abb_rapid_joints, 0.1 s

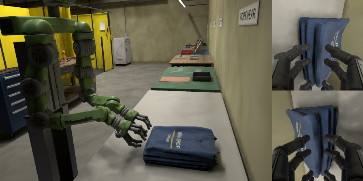R joints -20 -26 16 106 149 50 11, 512 -95 894, 82 8 -57, -57 1 -82, 30, tips 19 -23 147, 18 23 147, -18 24 146, -18 -23 146. L joints -34 -17 10 105 134 59 25, 513 27 894, 82 -8 -57, 57 0 82, 31, tips 18 23 146, 18 -24 147, -18 -23 146, -18 23 146. Torso joints 779. Base. Camera 751 -1034 1448, -25 93 -28, 97 25 -5
T_ROB_R: MoveAbsJ [-20.0,-26.0,16.2,105.9,149.5,50.2,11.5], vmax, fine, tool0;
T_ROB_R: g_MoveTo 30.4;
T_ROB_R: Set_thumb [18.5,-23.3,146.6];
T_ROB_R: Set_index [18.4,23.2,146.9];
T_ROB_R: Set_middle [-18.4,23.5,146.4];
T_ROB_R: Set_ring [-18.4,-23.3,146.4];
T_ROB_L: MoveAbsJ [-33.6,-17.1,9.9,105.0,134.0,58.7,24.6], vmax, fine, tool0;
T_ROB_L: g_MoveTo 30.9;
T_ROB_L: Set_thumb [18.4,23.1,146.5];
T_ROB_L: Set_index [18.4,-23.8,147.0];
T_ROB_L: Set_middle [-18.4,-23.3,146.4];
T_ROB_L: Set_ring [-18.4,22.9,146.4];
Set_torso [778.6];
Set_base [0.0,0.0,0.0];

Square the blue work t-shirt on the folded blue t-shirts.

T_ROB_R: MoveAbsJ [-20.8,-27.9,16.0,107.4,148.5,49.9,13.0], vmax, fine, tool0;
T_ROB_R: g_MoveTo 30.5;
T_ROB_R: Set_thumb [18.5,-23.1,146.5];
T_ROB_R: Set_index [18.4,23.9,147.0];
T_ROB_R: Set_middle [-18.4,23.7,146.9];
T_ROB_R: Set_ring [-18.4,-23.7,147.0];
T_ROB_L: MoveAbsJ [-35.1,-18.8,9.9,106.5,132.4,59.4,26.3], vmax, fine, tool0;
T_ROB_L: g_MoveTo 30.8;
T_ROB_L: Set_thumb [18.3,22.4,146.5];
T_ROB_L: Set_index [18.4,-23.7,147.0];
T_ROB_L: Set_middle [-18.4,-23.5,146.5];
T_ROB_L: Set_ring [-18.4,23.0,146.2];
Set_base [0.1,0.2,0.0];
